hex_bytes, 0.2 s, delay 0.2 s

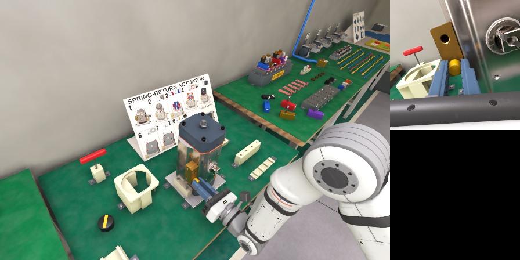R 59 580 414, -69 -7 72, 68 26 68, 16. Base. Camera 1451, 5 65 76, 100 -8 0

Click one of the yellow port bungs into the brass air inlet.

804808806800800800FFF800800800
